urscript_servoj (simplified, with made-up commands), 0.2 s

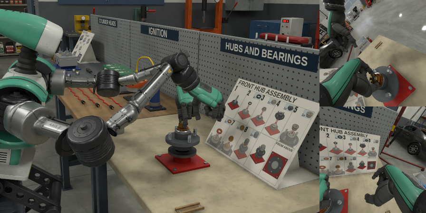R joints 94 51 -55 94 63 -84 63, 641 -235 221, 12 32 -94, 93 -36 -1, 32, tips 15 14 124, 15 79 126, 7 43 74, -10 41 66, -21 39 59. L joints 95 2 -53 52 85 -86 -42, 604 -83 153, 0 2 -100, -4 100 2, 13, tips 16 -28 124, 15 -66 126, 7 -45 63, -10 -43 56, -22 -42 51. Torso joints 172. Base. Camera 259 -1251 572, 21 94 -28, 98 -21 1
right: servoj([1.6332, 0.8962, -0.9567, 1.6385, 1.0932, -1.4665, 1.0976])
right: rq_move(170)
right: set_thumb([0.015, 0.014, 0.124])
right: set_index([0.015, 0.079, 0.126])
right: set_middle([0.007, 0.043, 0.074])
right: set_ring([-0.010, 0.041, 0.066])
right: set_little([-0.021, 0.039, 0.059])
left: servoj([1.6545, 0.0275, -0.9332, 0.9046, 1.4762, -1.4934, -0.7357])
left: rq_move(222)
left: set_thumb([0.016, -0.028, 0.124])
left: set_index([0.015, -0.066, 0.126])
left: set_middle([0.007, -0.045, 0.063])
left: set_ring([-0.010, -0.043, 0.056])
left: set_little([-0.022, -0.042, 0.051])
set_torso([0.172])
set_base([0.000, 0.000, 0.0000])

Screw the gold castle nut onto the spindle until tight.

right: servoj([1.6332, 0.8967, -0.9567, 1.6405, 1.0930, -1.4670, 1.0987])
right: set_index([0.015, 0.080, 0.126])
right: set_middle([0.007, 0.044, 0.073])
left: servoj([1.6576, 0.0271, -0.9337, 0.9038, 1.4760, -1.4970, -0.7345])
left: rq_move(255)
left: set_thumb([0.017, -0.039, 0.120])
left: set_index([0.017, -0.052, 0.121])
left: set_ring([-0.010, -0.044, 0.056])
left: set_little([-0.021, -0.042, 0.051])
set_base([0.000, 0.000, 0.0001])
